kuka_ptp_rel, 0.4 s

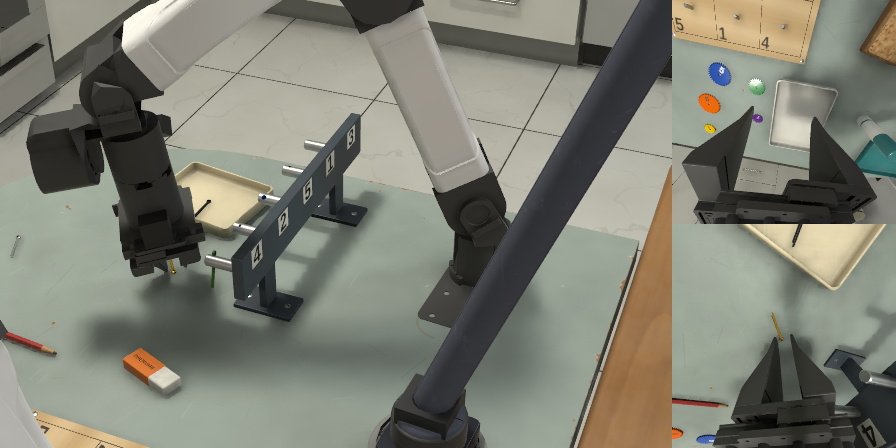R joints 33 23 102 64 90 -95, 358 -159 17, -12 -8 -99, -78 -61 14, 18. L joints -2 26 76 80 85 0, 397 294 109, -3 -9 -100, -3 100 -9, 75. Camera -222 607 727, 37 -73 -58, -90 -44 -1

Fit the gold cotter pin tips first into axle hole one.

R: PTP_REL {A1 0.18, A2 -0.11, A3 -0.35, A4 -0.25, A5 -0.19, A6 -0.10}
